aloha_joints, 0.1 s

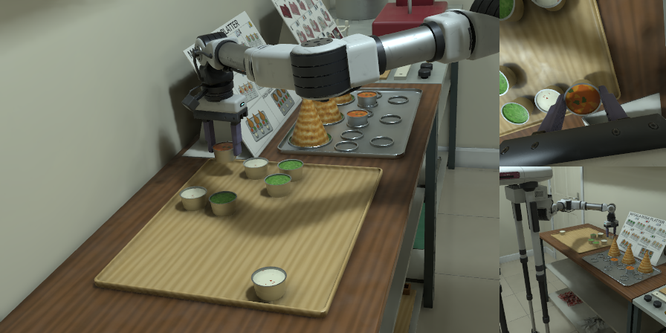R joints -43 87 94 87 93 86 -125, 810 -4 69, 0 0 -100, 99 -16 0, 54. Torso joints 641. Base. Camera 267 1252 631, 33 -85 -41, -94 -32 -10
[-0.751, 1.514, 1.636, 1.516, 1.629, 1.502, -2.183, 0.49, 0.641, 0.000, 0.000, 0.000]

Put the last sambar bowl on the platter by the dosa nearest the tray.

[-0.768, 1.528, 1.626, 1.551, 1.618, 1.515, -2.187, 0.47, 0.641, 0.000, 0.000, 0.000]
